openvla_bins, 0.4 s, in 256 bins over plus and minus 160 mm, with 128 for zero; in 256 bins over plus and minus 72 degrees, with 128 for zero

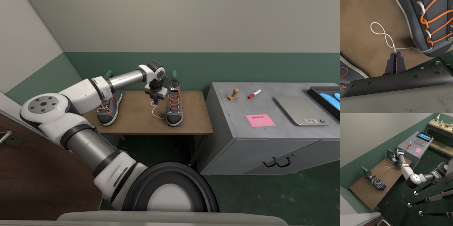R -80 -63 678, -8 55 83, 91 37 -16, 5. Base. Camera 602, 0 -63 -77

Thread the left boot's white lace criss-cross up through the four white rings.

169 149 107 132 143 180 0 128 128 128
